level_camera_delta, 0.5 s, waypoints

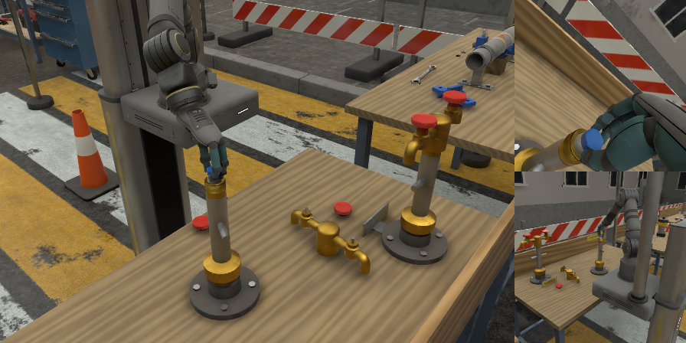R -91 425 690, 0 100 0, 56 0 -83, 18, tips 12 24 104, 18 56 105, 4 52 105. Base. Camera 727, -1 53 85, 100 3 0

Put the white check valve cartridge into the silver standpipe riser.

R500505500500500500485t501506499i500497499m499497499 B500500500
